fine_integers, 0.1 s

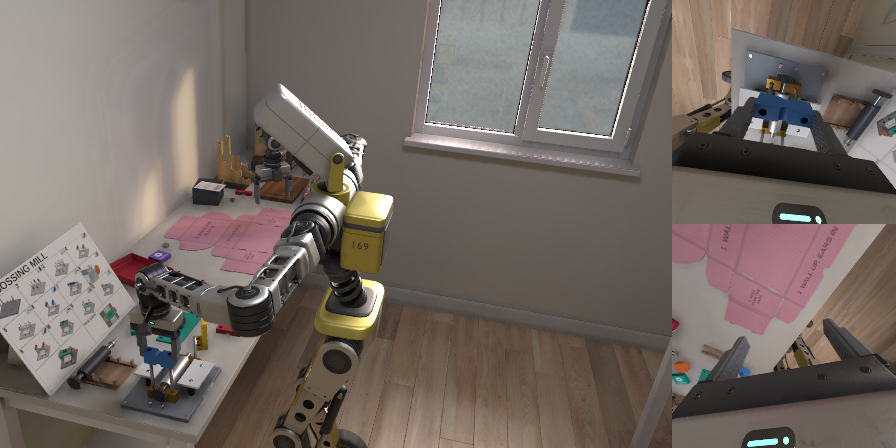R 330 -370 231, -1 0 -100, -71 -70 1, 104. L 338 421 149, 0 0 -100, 100 0 0, 73. Base. Camera -282 1430 1072, 19 -88 -44, -97 -24 6
32991,-36958,23143,28957,-12084,-94,10367,33826,42063,14928,22204,22172,-26,7323,0,0,0

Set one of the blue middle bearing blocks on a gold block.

32985,-36969,23141,28957,-12086,-94,10366,33827,42038,14421,22217,22168,-32,6235,0,1,2
